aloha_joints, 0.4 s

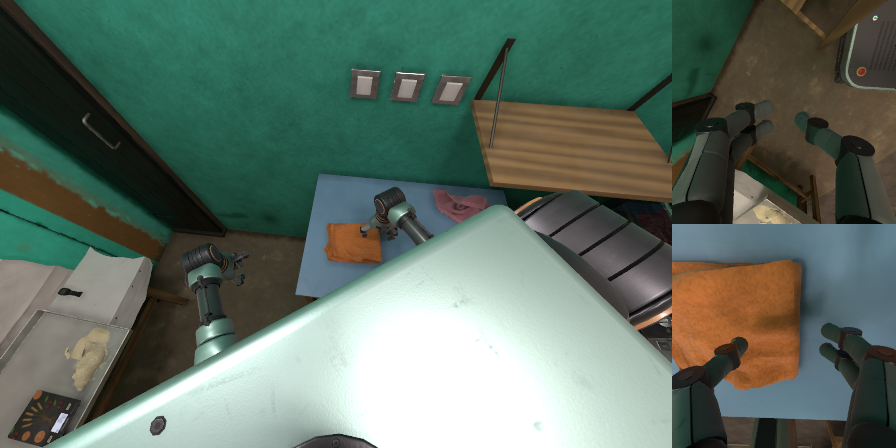R joints -9 18 92 18 -83 119, 365 -345 70, 0 0 -100, -47 -88 0, 76, tips 0 -47 145, 12 46 146, -12 46 147. L joints 6 -8 79 -2 -76 0, 476 162 70, 14 -9 -99, -99 1 -14, 21, tips 0 20 145, 12 -19 147, -12 -19 147. Torso joints 926. Base. Head -28 62. Camera 110 -31 868, 41 -22 -88, -47 -88 0
[0.099, -0.131, 1.372, -0.043, -1.329, -0.002, 0.17, 0.000, 0.020, 0.145, 0.012, -0.019, 0.147, -0.012, -0.019, 0.147, -0.154, 0.319, 1.612, 0.314, -1.452, 2.075, 0.60, 0.000, -0.047, 0.145, 0.012, 0.046, 0.146, -0.012, 0.046, 0.147, 0.926, 0.000, 0.000, 0.000, -0.486, 1.083]

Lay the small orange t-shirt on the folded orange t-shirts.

[0.099, -0.131, 1.371, -0.043, -1.329, -0.002, 0.17, 0.000, 0.020, 0.146, 0.012, -0.019, 0.147, -0.012, -0.018, 0.147, -0.157, 0.322, 1.594, 0.328, -1.428, 2.068, 0.41, 0.000, -0.034, 0.146, 0.012, 0.033, 0.146, -0.012, 0.033, 0.147, 0.926, 0.000, 0.000, 0.000, -0.484, 1.083]
